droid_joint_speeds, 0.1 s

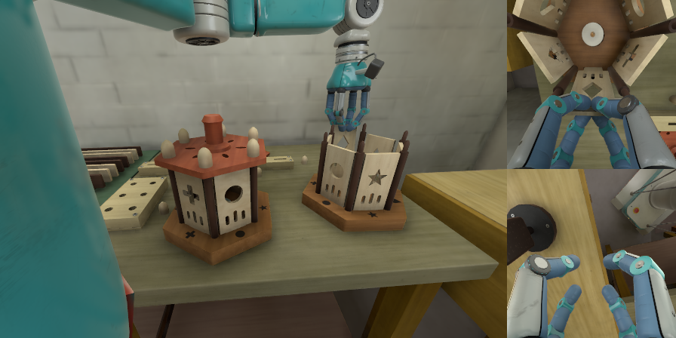R joints 81 74 -59 117 103 -97 -25, 421 -284 235, -1 -1 -100, 5 100 -1, 39, tips 0 -26 123, 26 0 123, 0 26 123, -26 0 123. L joints 78 53 -65 68 93 -90 40, 593 298 148, -3 -9 -100, -99 -15 4, 5, tips 0 9 121, 10 0 122, 0 -9 122, -9 0 122. Torso joints 426. Base. Head 52 24. Camera 155 72 253, 56 72 -42, 78 -62 -2

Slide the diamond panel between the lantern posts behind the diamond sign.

[0.00, -0.01, 0.00, -0.01, 0.00, 0.00, 0.00, 0.69, 0.000, 0.000, 0.000, 0.000, 0.000, 0.000, 0.000, 0.000, 0.000, 0.000, 0.000, 0.000, -0.05, 0.02, -0.11, 0.44, -0.29, 0.14, 0.40, 1.00, 0.000, 0.000, 0.000, 0.000, 0.000, 0.000, 0.000, 0.000, 0.000, 0.000, 0.000, 0.000, 0.000, 0.000, 0.000, 0.00, 0.00, 0.00]
